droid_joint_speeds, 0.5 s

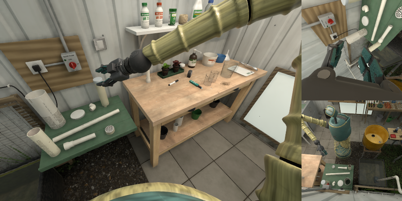R joints 139 26 49 122 12 7 67, 637 138 1220, 42 78 -46, -73 -1 -68, 55. Torso joints 640. Base. Head -9 41. Camera 92 -15 1504, 76 -11 -64, -15 -99 -1

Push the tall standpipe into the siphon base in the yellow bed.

[0.12, 0.01, 0.01, 0.11, 0.04, 0.06, 0.02, 0.51, 0.000, -0.040, 0.000, 0.008, 0.00, 0.00]
